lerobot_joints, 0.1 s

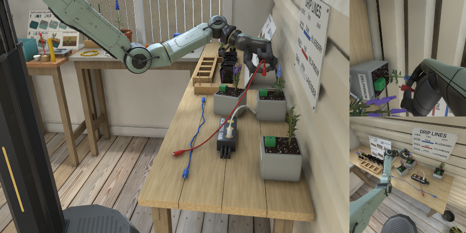R joints -14 37 72 -54 -71 -2, 816 -24 992, 8 -79 -61, 99 1 12, 1, tips 22 41 128, 24 69 131, 8 54 76, -14 51 67. Torso joints 640. Base. Camera 384 -1158 1385, 7 90 -43, 99 -10 -5
{"j1.pos": -13.6, "j2.pos": 37.2, "j3.pos": 72.5, "j4.pos": -53.8, "j5.pos": -70.8, "j6.pos": -2.4, "grip.pos": 1, "thumb_x.pos": 22.3, "thumb_y.pos": 40.7, "thumb_z.pos": 128.3, "index_x.pos": 24.4, "index_y.pos": 68.6, "index_z.pos": 130.5, "middle_x.pos": 8.4, "middle_y.pos": 54.0, "middle_z.pos": 75.6, "ring_x.pos": -13.9, "ring_y.pos": 51.3, "ring_z.pos": 67.5, "t1.pos": 640.1, "forward.pos": 0.0, "left.pos": 0.0, "turn_left.pos": 0.0}

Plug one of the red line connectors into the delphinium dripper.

{"j1.pos": -14.9, "j2.pos": 39.3, "j3.pos": 63.3, "j4.pos": -60.0, "j5.pos": -70.2, "j6.pos": 1.4, "grip.pos": 0, "thumb_x.pos": 24.0, "thumb_y.pos": 52.7, "thumb_z.pos": 122.3, "index_x.pos": 27.4, "index_y.pos": 56.8, "index_z.pos": 124.3, "middle_x.pos": 8.4, "middle_y.pos": 54.0, "middle_z.pos": 75.5, "ring_x.pos": -13.9, "ring_y.pos": 50.5, "ring_z.pos": 67.9, "t1.pos": 640.2, "forward.pos": 0.0, "left.pos": 0.0, "turn_left.pos": 0.0}
